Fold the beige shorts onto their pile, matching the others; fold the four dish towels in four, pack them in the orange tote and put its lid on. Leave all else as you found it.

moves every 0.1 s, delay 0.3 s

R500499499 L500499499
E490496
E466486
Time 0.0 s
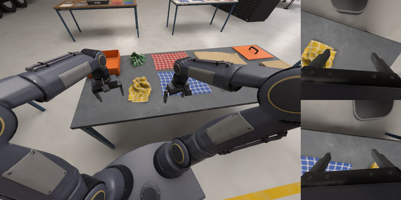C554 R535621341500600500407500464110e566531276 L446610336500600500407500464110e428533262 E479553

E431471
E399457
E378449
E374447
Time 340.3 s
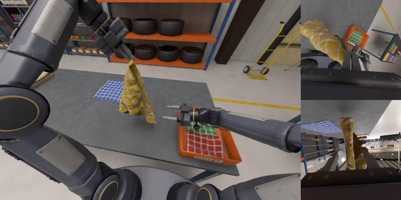C545 R519607332412531536462500407066e590539254 L482542348556582509579443521003e433534278 E510545

hold
hold
hold
hold
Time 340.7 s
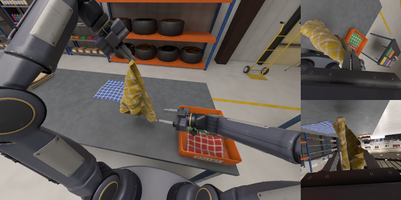C545 R515607328414531540457500410066e587537250 L482542350556582513578443527003e432534277 E510545

hold
L501500498
R501499498
hold
hold
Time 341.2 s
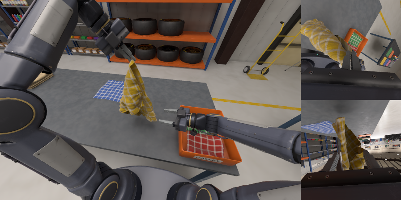C545 R515607328414531540458500409066e587537250 L482542350556582513578443527003e432534277 E510545

L500499499
hold
hold
hold
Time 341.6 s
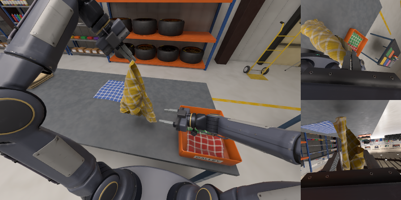C545 R515607328414531540458500409066e587537249 L483542350556582513578443527003e432534277 E510545

hold
hold
hold
hold
hold
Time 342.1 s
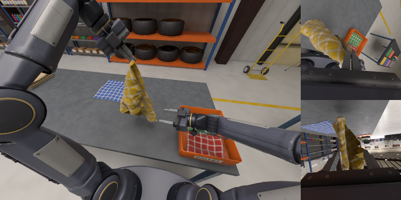C545 R515607328414531540458500409066e587537249 L483542350556582513578443527003e432534277 E510545

hold
hold
hold
hold
hold
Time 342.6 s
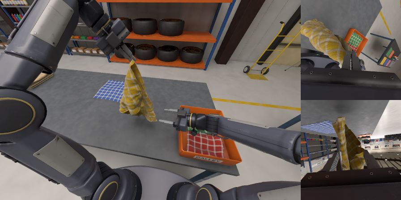C545 R515607328414531540458500409066e587537249 L483542350556582513578443527003e432534277 E510545

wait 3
R497497500495502504473
R495494500490504508500
R493493500488506509500
R493493499488506509500
R493492499487505509500
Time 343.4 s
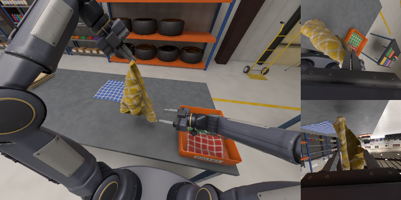C545 R515607328414530540457497410066e587537250 L483542350556582513578443527003e432534277 E510545

R494492500487505510500
R494493501488505510500
R493493500488505509500
R493493500488505509500
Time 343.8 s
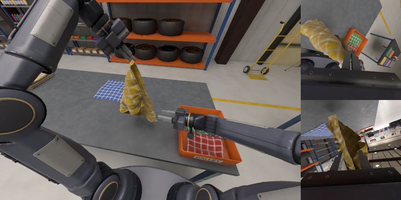C545 R512604328413527542452475416039e587537249 L483542350556582513578443527003e432534277 E510545

R493492500487506509500
R494493500487506510500
R494493500488505510500
R494494500488505509500
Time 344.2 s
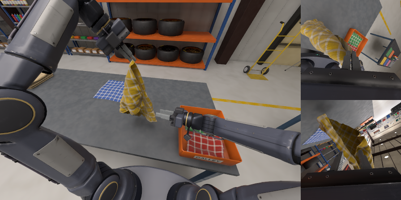C545 R509601329413522544451454426039e587537250 L483542350556582513578443527003e432534277 E510545

R494493500487505509500
R494493500488505509500
R494493500488505510500
R494493500487506510500
